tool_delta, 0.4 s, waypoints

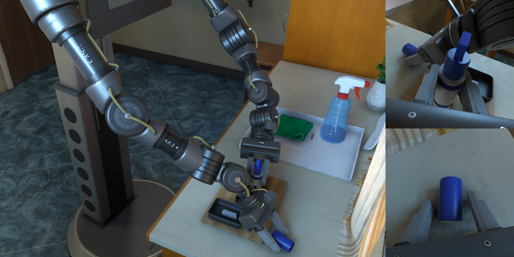R 229 808 651, 60 71 -37, -52 0 -85, 52. L 179 723 786, -21 36 -91, -97 0 22, 31. Base. Camera 827, 0 57 82, 100 0 0

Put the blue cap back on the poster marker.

R500500500500500500460 L500500500500500500469
